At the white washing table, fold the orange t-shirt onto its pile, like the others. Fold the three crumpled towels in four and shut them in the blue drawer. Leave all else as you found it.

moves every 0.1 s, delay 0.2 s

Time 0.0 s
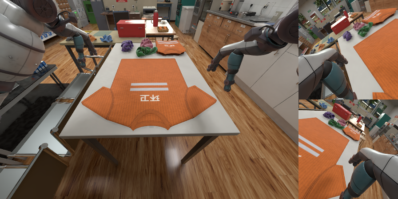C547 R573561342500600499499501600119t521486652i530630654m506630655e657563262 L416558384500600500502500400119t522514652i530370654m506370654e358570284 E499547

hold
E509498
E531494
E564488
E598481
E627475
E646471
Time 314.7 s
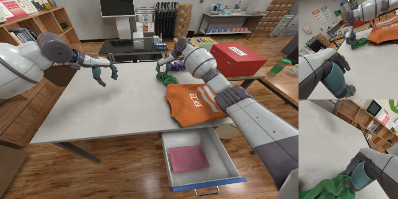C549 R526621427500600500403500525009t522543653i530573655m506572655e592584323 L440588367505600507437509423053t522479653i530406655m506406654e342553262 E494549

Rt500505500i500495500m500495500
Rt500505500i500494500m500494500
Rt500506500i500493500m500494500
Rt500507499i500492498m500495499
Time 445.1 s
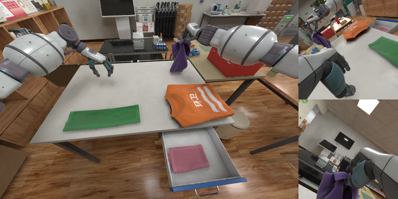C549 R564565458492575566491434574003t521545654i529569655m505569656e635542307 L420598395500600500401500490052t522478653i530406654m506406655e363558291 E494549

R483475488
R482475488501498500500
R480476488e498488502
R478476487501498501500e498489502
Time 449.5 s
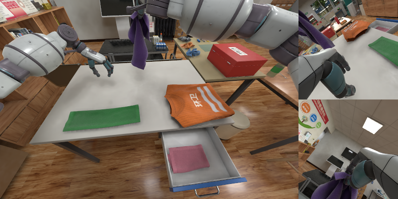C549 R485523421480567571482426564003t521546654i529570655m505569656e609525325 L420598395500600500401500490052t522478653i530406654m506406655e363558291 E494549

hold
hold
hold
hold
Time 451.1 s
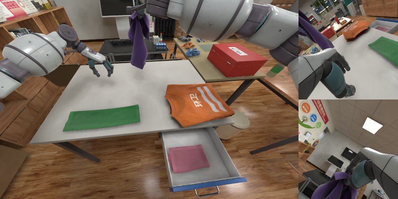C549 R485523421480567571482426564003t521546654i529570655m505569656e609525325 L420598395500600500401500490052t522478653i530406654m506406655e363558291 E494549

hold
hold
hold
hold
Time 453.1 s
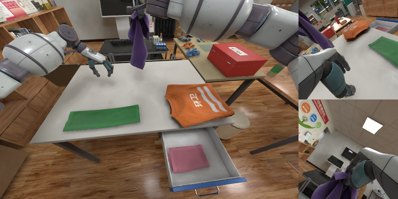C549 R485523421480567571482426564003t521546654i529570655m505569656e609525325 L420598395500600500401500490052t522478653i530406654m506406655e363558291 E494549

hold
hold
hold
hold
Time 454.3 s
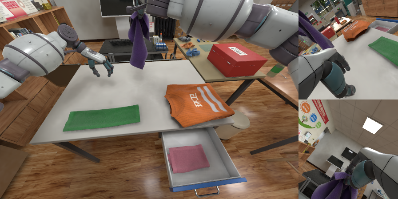C549 R485523421480567571482426564003t521546654i529570655m505569656e609525325 L420598395500600500401500490052t522478653i530406654m506406655e363558291 E494549

hold
hold
hold
R499502499499500500500
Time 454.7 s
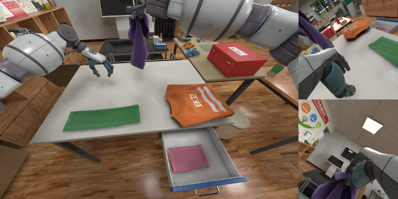C549 R485523421480567571482426564003t521546654i529570655m505569656e609525325 L420598395500600500401500490052t522478653i530406654m506406655e363558291 E494549

R498505498497500500500
R497509497496500499500
R496512497494500498500
R495516496493500498500
R494517496492500498500e495495502
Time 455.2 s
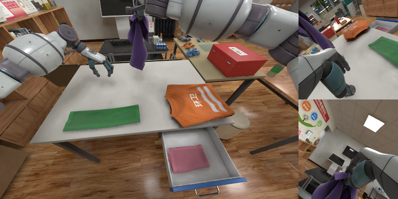C549 R485526420480570569481429567003t521546654i529570655m505569656e609525326 L420598395500600500401500490052t522478653i530406654m506406655e363558291 E494549

R494519496491500497500
R494518496491500497500
R495520496491500497500
R495519497491500498500
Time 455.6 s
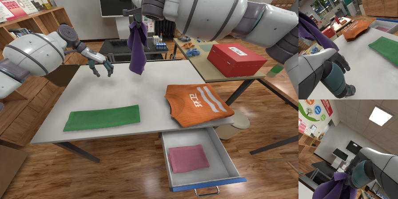C549 R482534418483578560479438575003t521546654i529569655m505568656e606524327 L420598395500600500401500490052t522478653i530406654m506406655e363558291 E494549

R495519497491500498500e493497503
R495520496491500498500e493497503
R495519496492500498500e493498503
R495520497492500498500
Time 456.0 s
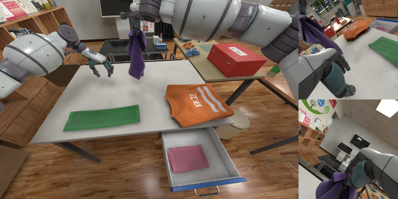C549 R480543416485585550477448582003t521546654i529569655m505568656e603524328 L420598395500600500401500490052t522478653i530406654m506406655e363558291 E494549

R495519497493500498500
R496523497492500497500
R496522497492500497500
R497520498493500498500
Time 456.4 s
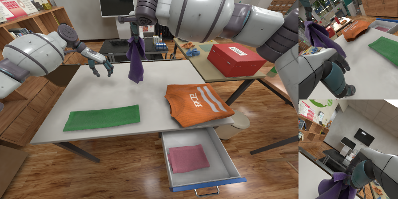C549 R478551414488591541476458587002t521546654i529569655m505568656e601524329 L420598395500600500401500490052t522478653i530406654m506406655e363558291 E494549

R498518499493500498500e493501503
R499516501494500498500e495500502
R500513505495500499500e495500502
R502513509
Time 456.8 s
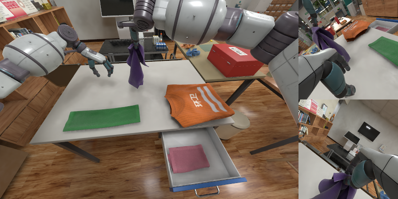C549 R478559413491595531474468591002t521546654i529569655m505568656e598526331 L420598395500600500401500490052t522478653i530406654m506406655e363558291 E494549

R505512514497500500500
R506512517497500499500
R507510521
R507510522498500499500
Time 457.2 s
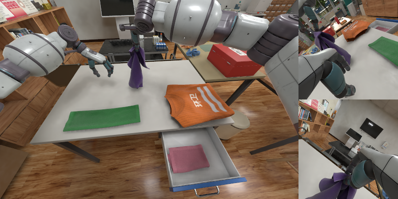C549 R479565418492596526474472593002t521546654i529568655m505567656e596527331 L420598395500600500401500490052t522478653i530406654m506406655e363558291 E494549

R507510522498500499500
R507510521498500500500e495501502
R507511520498500500500
R508511518498500500500
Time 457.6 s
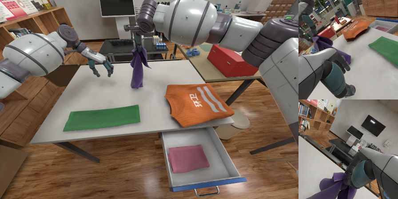C549 R481569426493597523473476593002t521546654i529568655m505567655e594529332 L420598395500600500401500490052t522478653i530406654m506406655e363558291 E494549

R507513516
R507513516499500499500
R507513515
R507513515499500500500
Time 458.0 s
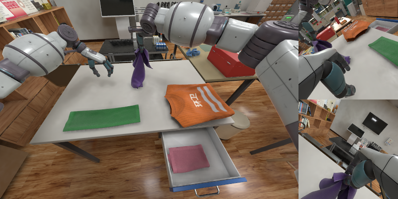C549 R484574433493598521473478594002t521546654i529568655m505567655e592531333 L420598395500600500401500490052t522478653i530406654m506406655e363558291 E494549

R507514515499500500500
R507514515499500500500
R508514514
R508514513499500500500e497504501
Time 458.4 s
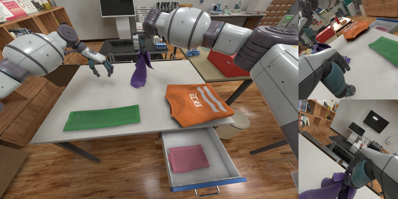C549 R487579439494598519473480594001t521546654i529568655m505567655e590534334 L420598395500600500401500490052t522478653i530406654m506406655e363558291 E494549

R507513512499500499500
R506511511499500499500
R504509508
R503506506
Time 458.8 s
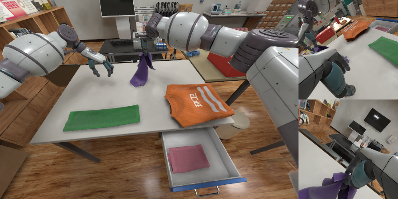C549 R490585445495598517473482595001t521546654i529568655m505567655e588536335 L420598395500600500401500490052t522478653i530406654m506406655e363558291 E494549

hold
hold
hold
hold
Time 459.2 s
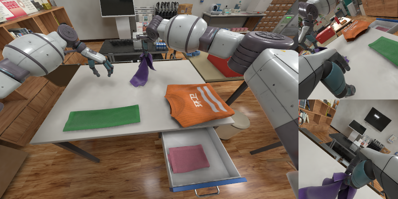C549 R491587447495598517473482595001t521546654i529568655m505567655e587537335 L420598395500600500401500490052t522478653i530406654m506406655e363558291 E494549

hold
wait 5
L501500500500501500500
L504501500500502500500
L509503500500503500500
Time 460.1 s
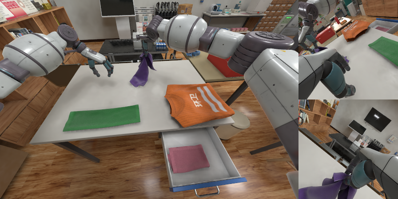C549 R491587447495598517473482595001t521546654i529568655m505567655e587537335 L420598395500600500400500490052t522478653i530406654m506406655e363558291 E494549

L516506499500505500500
L521508499500507499500
L526509499499509499500
L529510500499510498500
